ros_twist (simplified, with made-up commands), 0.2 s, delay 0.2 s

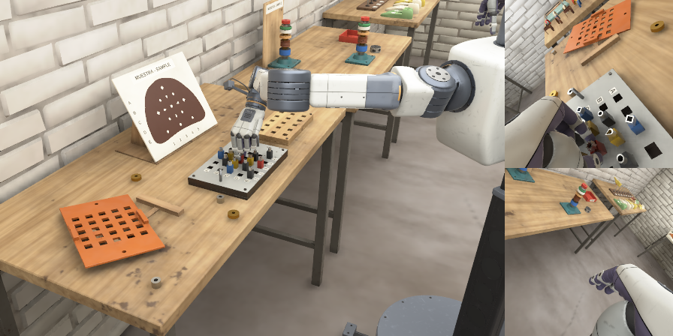R 398 -341 327, 0 0 -100, 88 -48 0, 96, tips 15 -12 123, 21 106 124, 4 106 125, -13 107 122, -28 104 102. L 417 551 51, 1 3 -100, 61 -79 -2, 5, tips 15 -31 125, 16 -59 126, 7 -45 63, -10 -43 56, -22 -41 51. Base. Camera -732 1107 726, 77 -40 -49, -46 -89 0

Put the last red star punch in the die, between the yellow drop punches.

right_twist: {linear: {x: 0.000, y: 0.000, z: 0.000}, angular: {x: 0.00, y: 0.00, z: 0.00}}
right_gripper: {position: 0.096}
right_thumb: {thumb_x: 0.000, thumb_y: 0.000, thumb_z: 0.000}
right_index: {index_x: 0.000, index_y: 0.000, index_z: 0.000}
right_middle: {middle_x: 0.000, middle_y: 0.000, middle_z: 0.000}
right_ring: {ring_x: 0.000, ring_y: 0.000, ring_z: 0.000}
right_little: {little_x: 0.000, little_y: 0.000, little_z: 0.000}
left_twist: {linear: {x: 0.000, y: 0.000, z: 0.000}, angular: {x: 0.00, y: 0.00, z: 0.00}}
left_gripper: {position: 0.014}
left_thumb: {thumb_x: 0.005, thumb_y: -0.018, thumb_z: 0.004}
left_index: {index_x: 0.001, index_y: -0.005, index_z: 0.003}
left_middle: {middle_x: 0.000, middle_y: 0.002, middle_z: 0.019}
left_ring: {ring_x: 0.000, ring_y: 0.002, ring_z: 0.018}
left_little: {little_x: 0.000, little_y: 0.005, little_z: 0.015}
cmd_vel: {linear: {x: 0.000, y: 0.000}, angular: {z: 0.00}}
